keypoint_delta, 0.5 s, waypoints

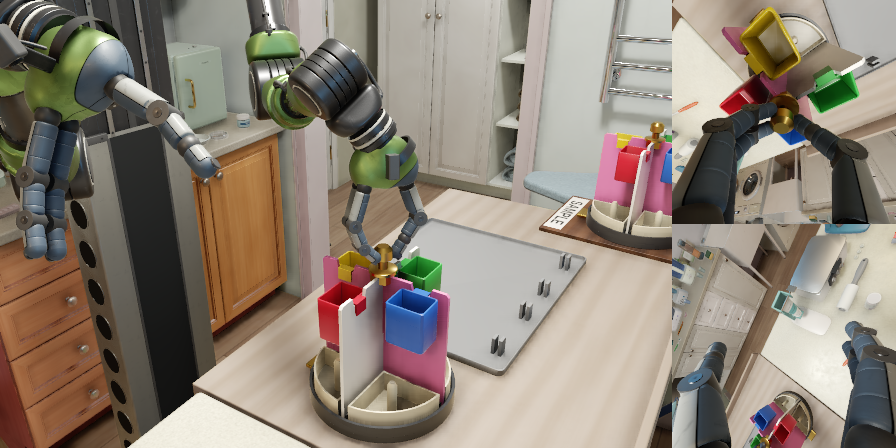R -171 186 442, 36 73 -59, -90 44 -1, 126, tips 0 -75 146, 12 74 147, -12 74 147. L 55 389 738, 0 98 -19, 97 5 24, 16, tips 0 17 144, 12 -16 146, -12 -16 146. Base. Camera 629, -1 43 90, 100 3 0

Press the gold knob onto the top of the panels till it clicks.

R500500500 L500506500485498497514500504t500482492i500517493m500517493 B500500500
